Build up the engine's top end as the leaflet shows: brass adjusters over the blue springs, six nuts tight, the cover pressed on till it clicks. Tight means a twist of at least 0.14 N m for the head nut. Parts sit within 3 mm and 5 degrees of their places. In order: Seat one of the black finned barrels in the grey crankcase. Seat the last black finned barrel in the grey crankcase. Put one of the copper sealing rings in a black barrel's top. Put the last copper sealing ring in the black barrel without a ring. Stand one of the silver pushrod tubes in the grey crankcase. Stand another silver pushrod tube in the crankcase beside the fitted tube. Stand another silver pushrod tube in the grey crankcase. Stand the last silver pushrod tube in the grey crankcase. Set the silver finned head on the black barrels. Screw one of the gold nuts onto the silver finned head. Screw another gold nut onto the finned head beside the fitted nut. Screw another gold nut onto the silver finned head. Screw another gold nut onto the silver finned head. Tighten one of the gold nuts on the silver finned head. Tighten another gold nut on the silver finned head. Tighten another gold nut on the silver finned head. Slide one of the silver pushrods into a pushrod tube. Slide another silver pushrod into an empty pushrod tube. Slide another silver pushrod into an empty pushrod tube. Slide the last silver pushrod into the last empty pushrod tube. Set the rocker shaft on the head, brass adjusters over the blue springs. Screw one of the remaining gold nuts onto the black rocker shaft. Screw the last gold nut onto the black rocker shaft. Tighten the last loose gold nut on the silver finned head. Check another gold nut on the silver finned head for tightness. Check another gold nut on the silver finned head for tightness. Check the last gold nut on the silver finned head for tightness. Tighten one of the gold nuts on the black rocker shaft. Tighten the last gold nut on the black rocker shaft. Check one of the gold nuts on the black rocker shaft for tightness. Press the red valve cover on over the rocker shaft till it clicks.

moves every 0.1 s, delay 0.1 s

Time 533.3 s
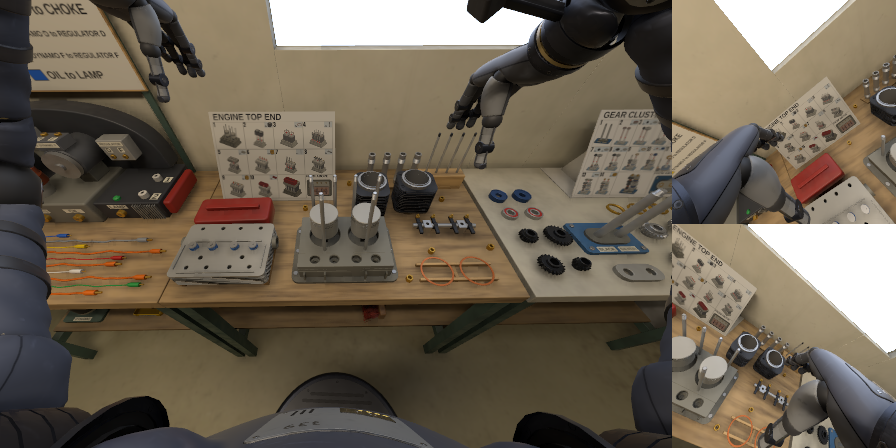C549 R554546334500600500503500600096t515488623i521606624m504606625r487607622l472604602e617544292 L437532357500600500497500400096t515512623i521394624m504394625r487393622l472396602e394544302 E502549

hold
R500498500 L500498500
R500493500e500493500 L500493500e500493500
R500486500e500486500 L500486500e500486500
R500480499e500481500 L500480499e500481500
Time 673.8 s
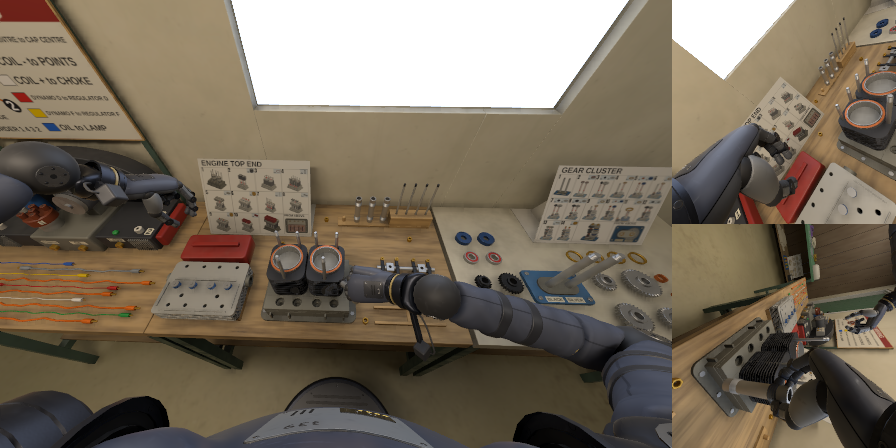C549 R516631314496579562400500494017t515528624i524562626m506560625r490542556l478542551e618599267 L412596339500600500456500410024t515473624i524433625m506433625r490460566l478461559e363550247 E502549

R444500500500498500500e447525530
R444500502500498500500e446519528
R445499502500498500500e445516523
R445499502500497500500e445513519
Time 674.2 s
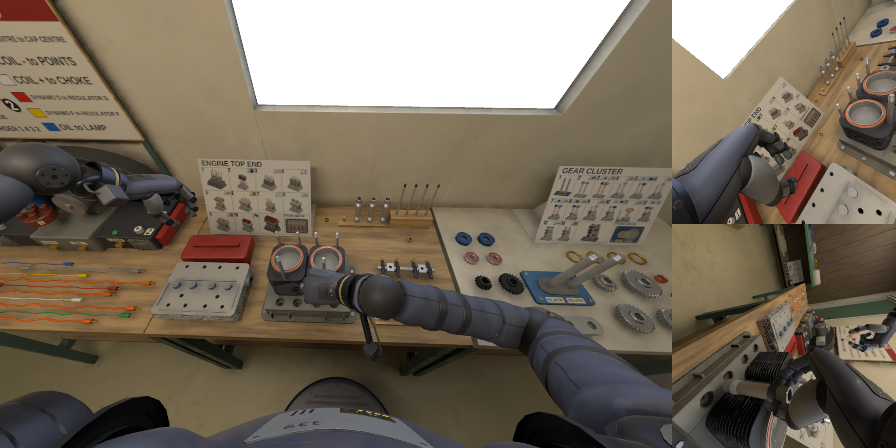C549 R489632312494579561401500490017t515529624i524562626m506560625r490542556l478542551e595610278 L412596338500600500456500410024t515473624i524433625m506433625r490460566l478461559e364550246 E502549

R446499502e447509516
R452500503500498501500
R461502503
R470504504
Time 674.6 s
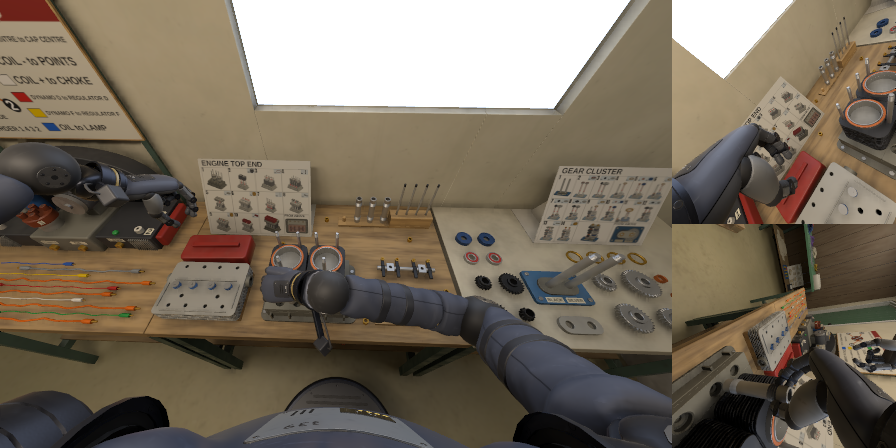C549 R467632314492579561401500487017t515529624i524562626m506560625r490542556l478542551e573615285 L412596338500600500456500410024t515473624i524433625m506433625r490460566l478461559e364550246 E502549

R479505504
R489503503
hold
hold
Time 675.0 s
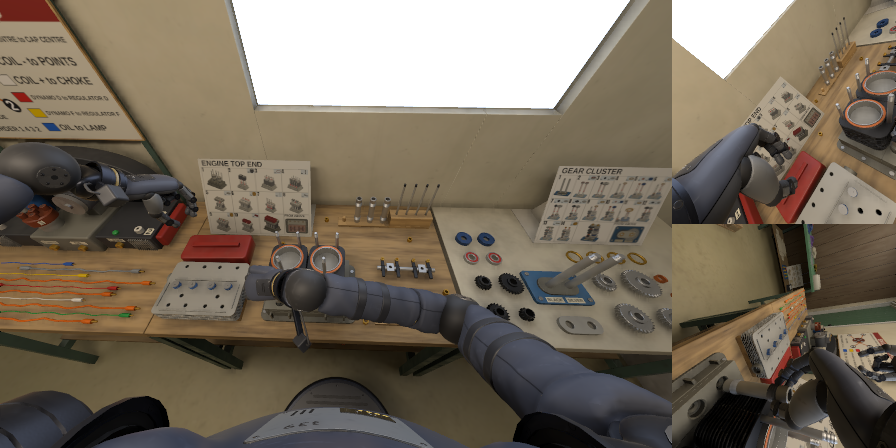C549 R459634315492579561401500487017t515529624i524562626m506560625r490542556l478542551e563615287 L412596338500600500456500410024t515473624i524433625m506433625r490460566l478461559e364550247 E502549

hold
hold
hold
hold
R500505500498500500500
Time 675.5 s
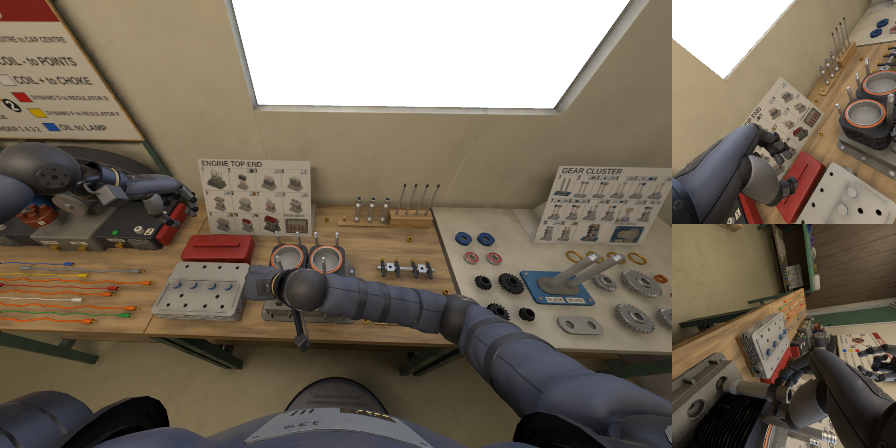C549 R459634315492579561401500486017t515529624i524562626m506560625r490542556l478542551e563615287 L412596338500600500456500410024t515473624i524433625m506433625r490460566l478461559e364550247 E502549

R500509500497500500500
R500511500
R500511499499500500500
R500511499
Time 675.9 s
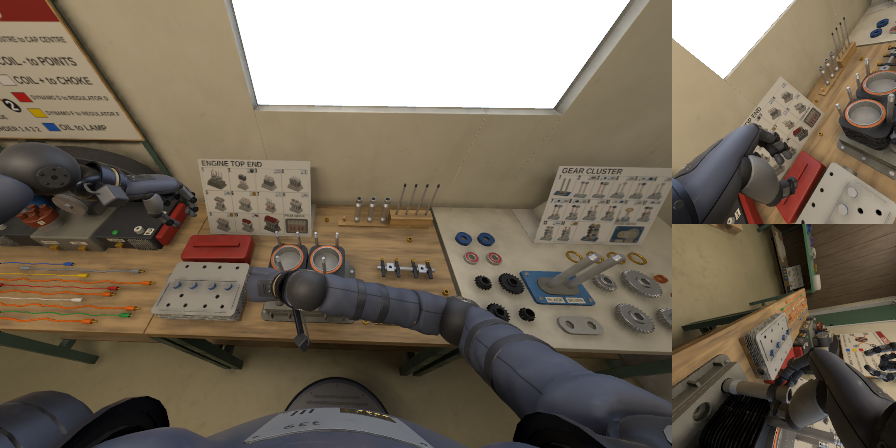C549 R459638315492581558401500486017t515529624i524562626m506560625r490542556l478542551e563616286 L412596338500600500456500410024t515473624i524433625m506433625r490460566l478461559e364550247 E502549

R500510500
R500506500
hold
hold
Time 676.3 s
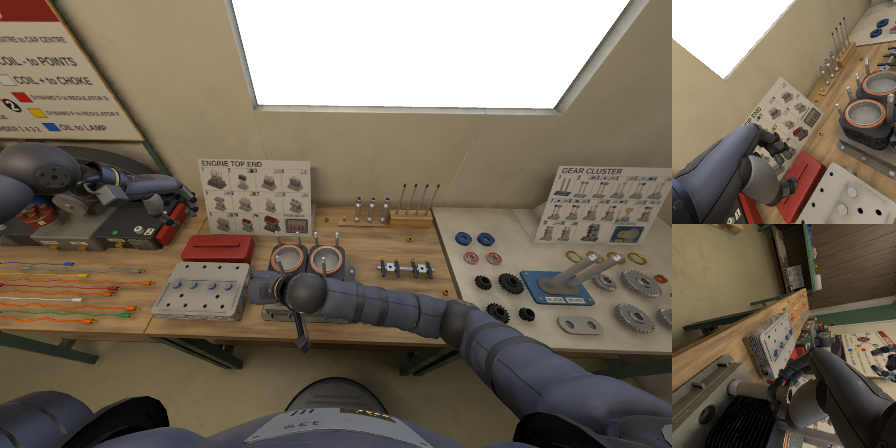C549 R459641315492581558401499486017t515528624i524561626m506560625r490542556l478542551e564617285 L412596338500600500456500410024t515473624i524433625m506433625r490460566l478461559e364550247 E502549

hold
Rt501507499i499495499m500498500
Rt501500500i500500501m500499500
Rt500499500i500501500m500501500
Rt500498500i500503500m500503500
Rt500497499i500504499m500504499
Rt500494500i500509500m500508500r500499502l500499501
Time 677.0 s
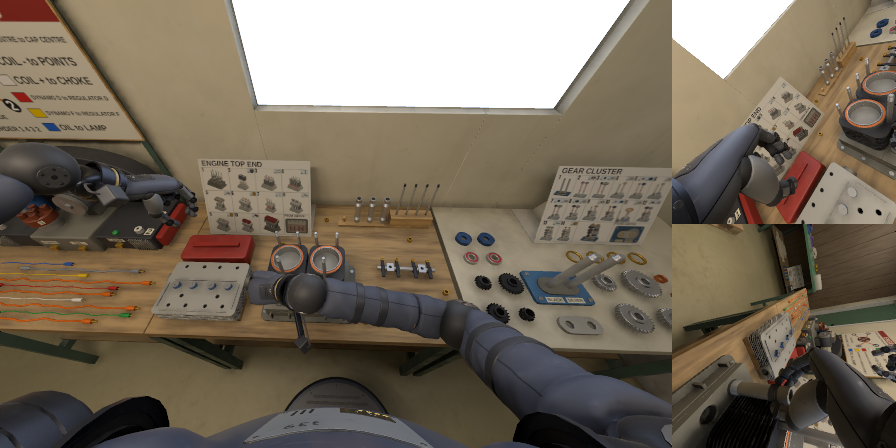C549 R459641315492581558401500487022t514526624i524564626m506563625r490542556l478542551e564617284 L412596338500600500456500410024t515473624i524433625m506433625r490460566l478461559e364550247 E502549

Rt501496500i500507499m500507500r500497503l501497503
Rt501499500r500499506l501498505
Ri500501500r500500504
Rr500500503l500500502
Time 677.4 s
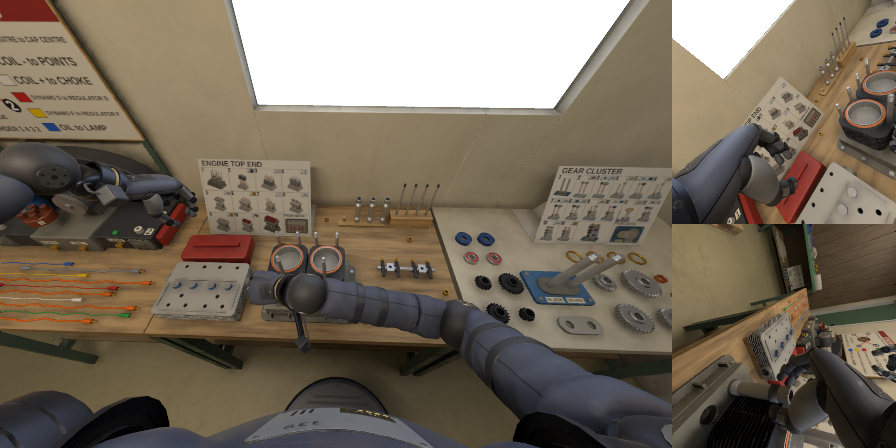C549 R459641315492581558401500487034t515522624i524571625m506570625r490540561l479539555e564617285 L412596338500600500456500410024t515473624i524433625m506433625r490460566l478461559e364550247 E502549

Rr500500502l500500503
Rr500500502
Rr500500502
Rr500500502l500500502
Rr500500502
hold
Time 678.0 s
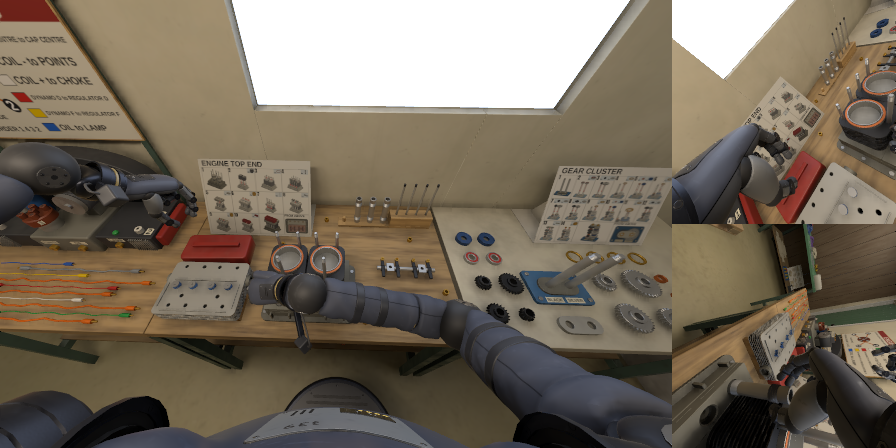C549 R459641315492581558401499487033t515522624i524572626m506570625r490540565l478539560e564617284 L412596338500600500456500410024t515473624i524433625m506433625r490460566l478461559e364550247 E502549

hold
R500488500
R500475500
R500461500
R500453500
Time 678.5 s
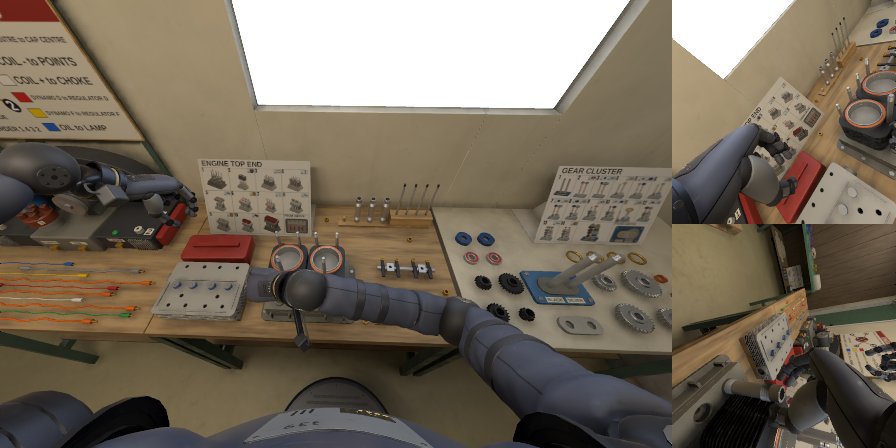C549 R459636315492581558401499487033t515522624i524572626m506570625r490540566l478539560e563615286 L412596338500600500456500410024t515473624i524433625m506433625r490460566l478461559e364550247 E502549

R500447500500501500500
R501446501500502500500
R504447505500502499500
R508450512500503499500m500501500
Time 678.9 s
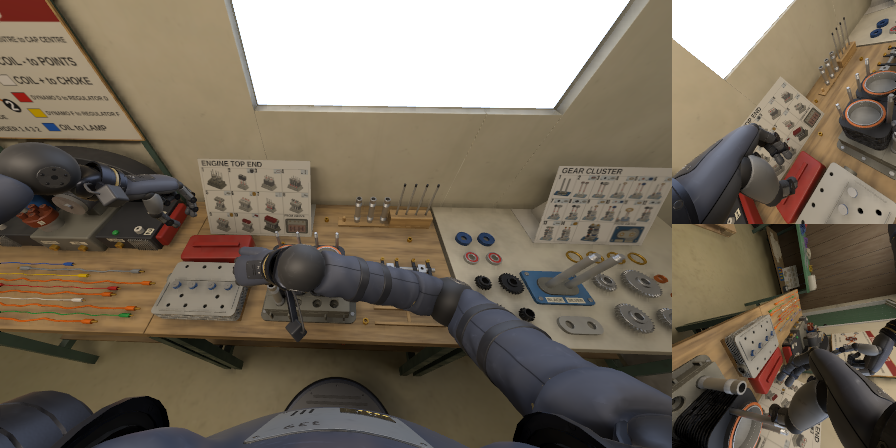C549 R459614315492581558401499488033t515522624i524572626m506570625r490540566l478539560e558608294 L412596338500600500456500410024t515473624i524433625m506433625r490460566l478461559e364550247 E502549

R516461524501505500500
R524473535501506500500
R529486542501506500500
R531495545501506500500
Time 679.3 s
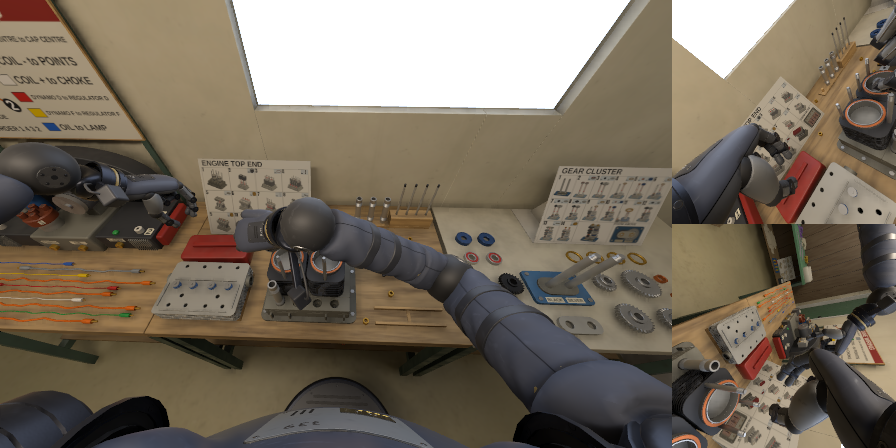C549 R466597325496580559400500494034t515522624i524572626m506571625r490540566l478539560e558599302 L412596338500600500456500410024t515473624i524433625m506433625r490460566l478461559e364550247 E502549

R531500545501507500500
R531501545501507499500
R530500544501506499500
R530500545501506500500t500499500
